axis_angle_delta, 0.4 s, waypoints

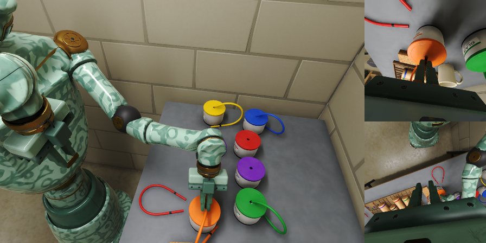R 344 -116 398, 0 9 -100, -10 99 9, 18. L 634 20 108, 14 -44 -88, 94 33 -1, 6. Camera 677 -288 805, -25 64 -73, 93 37 0

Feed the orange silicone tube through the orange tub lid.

right position: 0.1 0.0 0.1; rotation: -0.16 -0.99 -0.05 0.3
left position: 0.0 0.0 -0.4; rotation: 0.94 0.33 -0.01 5.7; gripper: 0.0
